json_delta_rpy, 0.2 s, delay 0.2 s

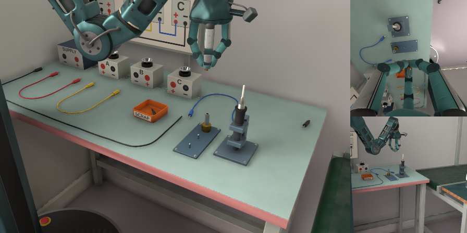R 493 -102 1050, 0 0 -100, -96 -29 0, 5, tips 0 -10 152, 9 5 152, -10 6 152. Camera 329 -806 1320, 11 86 -51, 99 -12 2

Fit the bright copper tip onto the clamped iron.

{"arm": {"position": {"x": 28.6, "y": -9.7, "z": -11.9}, "grip": 0.00}}
